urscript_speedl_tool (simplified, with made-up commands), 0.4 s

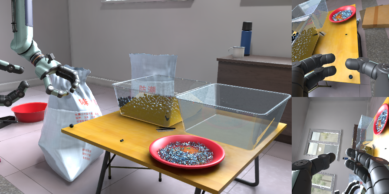R -367 165 827, 88 -17 44, 16 98 7, 23, tips 0 -23 176, 15 22 178, -15 22 178. L -302 282 1147, 73 64 -24, -49 25 -83, 20, tips 0 22 158, 15 -20 160, -15 -20 160. Camera 442, 0 25 97, 100 -1 0

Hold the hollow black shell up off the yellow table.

right: speedl(in_tool([-0.001, 0.092, -0.016, 0.00, 0.00, 0.00]), a=5)
right: rq_move(215)
right: set_thumb([0.000, 0.000, 0.000])
right: set_index([0.000, 0.000, 0.000])
right: set_middle([0.000, 0.000, 0.000])
left: speedl(in_tool([-0.068, 0.024, 0.061, 0.00, 0.00, 0.00]), a=5)
left: rq_move(221)
left: set_thumb([0.000, 0.000, 0.000])
left: set_index([0.000, 0.000, 0.000])
left: set_middle([0.000, 0.000, 0.000])
